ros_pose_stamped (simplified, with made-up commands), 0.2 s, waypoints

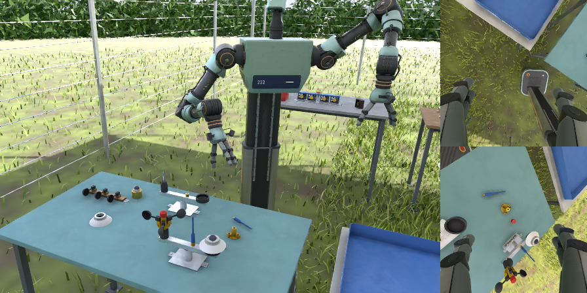R 443 -285 297, 40 17 -90, 80 42 43, 126, tips 0 -75 146, 12 74 147, -12 74 147. L 411 362 452, 0 0 -100, 0 -100 0, 126, tips 0 75 145, 12 -74 147, -12 -74 147. Base. Camera 1755 -443 885, -93 10 -36, 10 99 2
right_pose: {position: {x: 0.4428, y: -0.2853, z: 0.2967}, orientation: {x: 0.509, y: 0.831, z: 0.180, w: 0.131}}
right_gripper: {position: 0.1261}
right_thumb: {thumb_x: 0.0000, thumb_y: -0.0749, thumb_z: 0.1456}
right_index: {index_x: 0.0115, index_y: 0.0736, index_z: 0.1467}
right_middle: {middle_x: -0.0115, middle_y: 0.0736, middle_z: 0.1467}
left_pose: {position: {x: 0.4109, y: 0.3618, z: 0.4519}, orientation: {x: -1.000, y: 0.000, z: 0.001, w: 0.000}}
left_gripper: {position: 0.1261}
left_thumb: {thumb_x: 0.0000, thumb_y: 0.0752, thumb_z: 0.1454}
left_index: {index_x: 0.0115, index_y: -0.0741, index_z: 0.1465}
left_middle: {middle_x: -0.0115, middle_y: -0.0741, middle_z: 0.1465}
base: {forward: 0.0000, left: 0.0000, turn_left: 0.000}

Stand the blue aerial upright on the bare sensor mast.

right_pose: {position: {x: 0.4414, y: -0.2739, z: 0.2880}, orientation: {x: 0.550, y: 0.801, z: 0.194, w: 0.132}}
left_pose: {position: {x: 0.4112, y: 0.3620, z: 0.4517}, orientation: {x: -1.000, y: 0.000, z: 0.001, w: 0.000}}
